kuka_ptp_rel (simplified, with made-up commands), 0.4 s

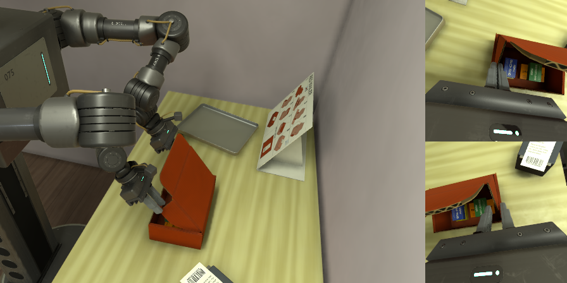R joints 103 1 -128 124 -73 -39 37, 496 -109 165, 59 -3 -81, -3 -100 1, 20. L joints 96 10 -122 122 -73 -48 19, 516 123 152, 62 -3 -78, -8 -100 -3, 2. Torso joints 781. Base. Camera 661 -691 917, -4 77 -64, 99 12 8

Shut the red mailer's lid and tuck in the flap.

R: PTP_REL {A1 2.57, A2 7.20, A3 2.87, A4 3.24, A5 2.56, A6 6.30, A7 -5.69}
L: PTP_REL {A1 0.00, A2 -0.04, A3 0.03, A4 -0.10, A5 0.02, A6 0.08, A7 -0.07}
L: GRIP(0.3)
